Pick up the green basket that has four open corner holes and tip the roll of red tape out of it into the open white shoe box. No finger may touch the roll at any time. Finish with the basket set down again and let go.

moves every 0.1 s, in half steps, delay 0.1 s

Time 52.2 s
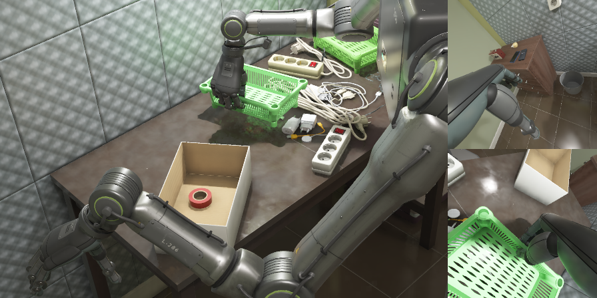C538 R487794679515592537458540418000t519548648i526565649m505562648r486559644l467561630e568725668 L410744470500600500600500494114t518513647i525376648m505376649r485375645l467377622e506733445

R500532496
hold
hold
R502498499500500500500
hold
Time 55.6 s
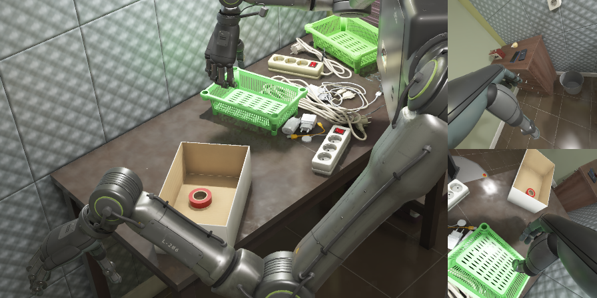C538 R486766677514592537458540418051t517522648i525590649m505590649r485590644l467592630e568713678 L410744470500600500600500494114t518513647i525376648m505376649r485375645l467377622e505733445

done
